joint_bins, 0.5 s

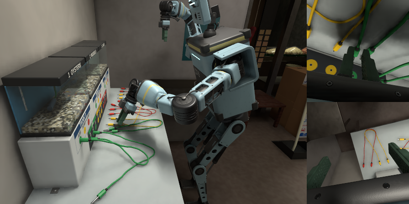R joints 23 126 34 119 -40 98 -136, 294 -316 401, 0 0 -100, 0 100 0, 110. L joints 85 39 -75 101 41 -87 79, 580 230 43, 47 18 -87, -34 94 1, 15. Torso joints 456. Base. Camera 479 1061 545, -8 -90 -42, -100 7 3

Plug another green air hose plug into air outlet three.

128 128 128 128 128 128 128 255 122 125 126 116 122 139 125 87 128 128 128 128
